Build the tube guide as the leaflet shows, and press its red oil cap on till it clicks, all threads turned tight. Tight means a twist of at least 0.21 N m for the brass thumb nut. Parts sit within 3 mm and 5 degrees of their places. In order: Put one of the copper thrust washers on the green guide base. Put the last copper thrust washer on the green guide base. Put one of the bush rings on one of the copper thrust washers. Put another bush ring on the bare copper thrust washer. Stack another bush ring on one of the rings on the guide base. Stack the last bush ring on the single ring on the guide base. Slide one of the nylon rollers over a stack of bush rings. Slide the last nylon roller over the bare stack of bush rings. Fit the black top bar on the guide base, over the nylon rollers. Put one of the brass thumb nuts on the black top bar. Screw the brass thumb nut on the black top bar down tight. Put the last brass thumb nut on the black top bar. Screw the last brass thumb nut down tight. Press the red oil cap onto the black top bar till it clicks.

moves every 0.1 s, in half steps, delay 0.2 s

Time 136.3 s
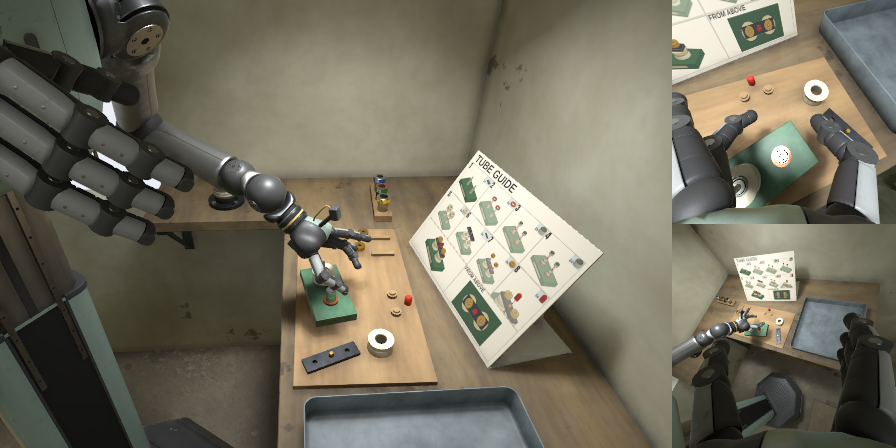C533 R463534324565561546546517413126t500425645i523574647m500574647r477574647e371520240 L512647414572565475466501406062t500541645i523398630m500461647r477397629e393599476

L551514427498496499500e560548435
L542538442500496500500e547536440
L528558458e533524451
L513558477498498499500e519514469
L502546495
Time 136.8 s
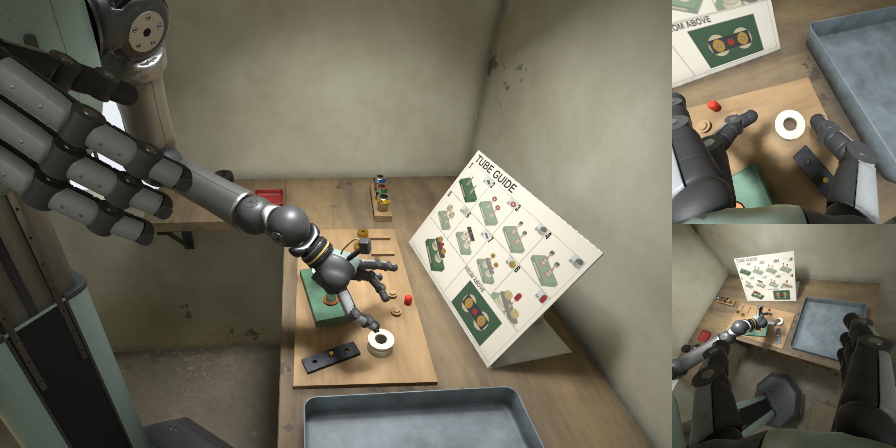C533 R463534323565561546546517413126t500425645i523574647m500574647r477574647e371520240 L524655397573565477469501405062t500541645i523398629m500461647r477398629e407610460

L497524503
hold
hold
hold
hold
hold
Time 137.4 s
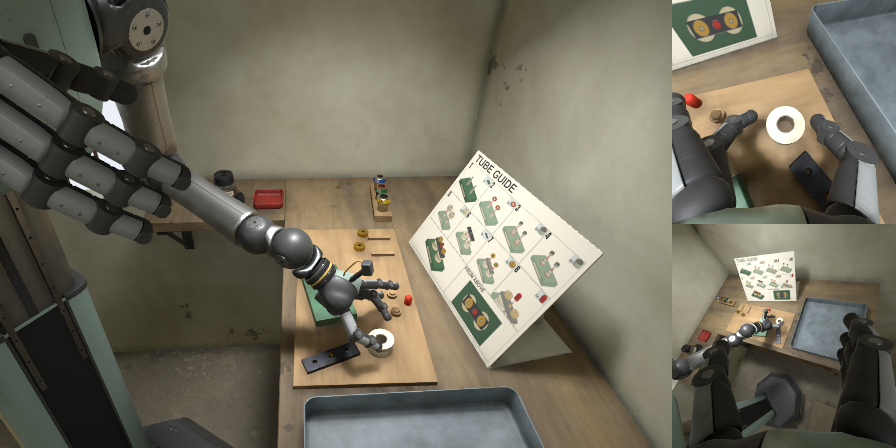C533 R463534324565561546546517413126t500425645i523574647m500574647r477574647e371520240 L525661396573564477470500405062t500541645i523398629m500461647r477398629e407611458

L501498503
hold
hold
hold
L496518498
L493534497
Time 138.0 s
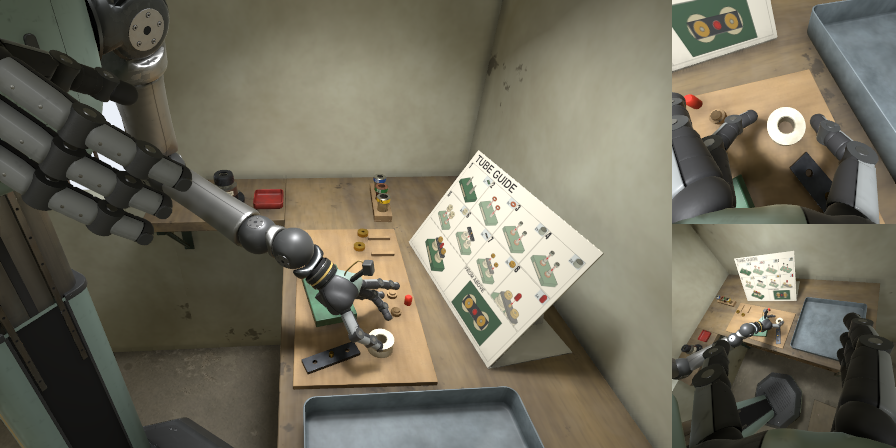C533 R463534324565561546546517413126t500425645i523574647m500574647r477574647e371520240 L525661396573564477470500405062t500541645i523398629m500461647r477398629e407611458

L495534498499498502500
L498524499
L498512499
L497504501
hold
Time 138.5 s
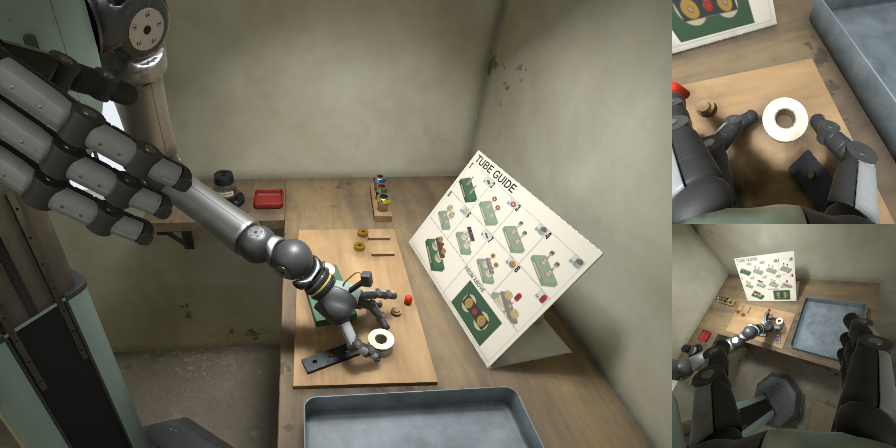C533 R463534323565561546546517413126t500425645i523574647m500574647r477574647e371520240 L524669395573565477470500404062t500541645i523397629m500461647r477398629e407612455

hold
Lt500498500m500502500
Lt500495500m500505500
hold
Lt500495500m500505500
Lt500495500m500505500
Lt500495500m500505500
